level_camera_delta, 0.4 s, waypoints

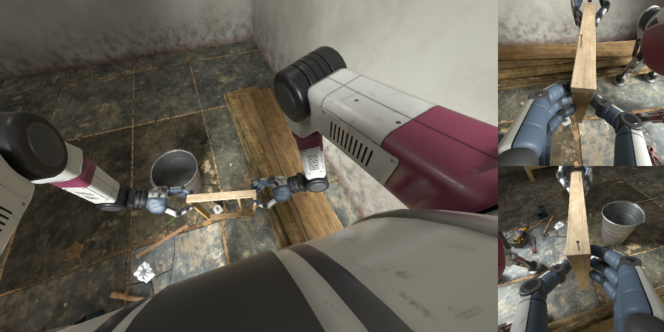R 28 629 202, -81 59 -7, -8 0 100, 26, tips 0 -23 145, 23 19 146, 0 21 147, -23 19 146. L -230 635 183, 81 57 11, 12 3 -99, 22, tips 0 21 144, 23 -11 146, 0 -18 146, -23 -14 147. Head -17 62. Camera 1135, 0 88 47, 100 0 0

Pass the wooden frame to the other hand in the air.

R500499500500499502501t500499500i500492500m500501499r500493500 L500499500500500499485t500470486i500515492m500519493r500524488 E499500
